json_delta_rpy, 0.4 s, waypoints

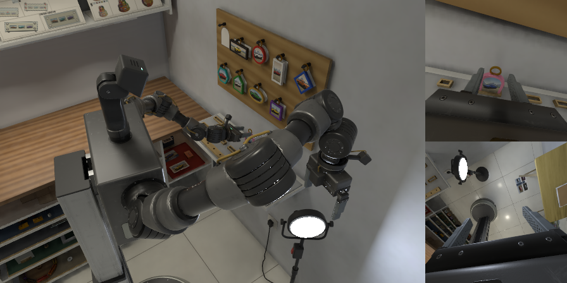R 502 -381 519, 0 0 -100, 0 -100 0, 110. L 683 412 127, 92 20 -34, 21 -98 0, 52. Base. Camera 29 -828 1209, 27 72 -63, 93 -37 -3

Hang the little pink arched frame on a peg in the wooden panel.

{"right": {"position": {"x": 0.2, "y": 0.0, "z": 0.0}}, "left": {"position": {"x": 29.9, "y": 7.5, "z": -11.0}, "rotation": {"roll": -0.4, "pitch": 0.6, "yaw": 0.0}, "grip": 0.36}}
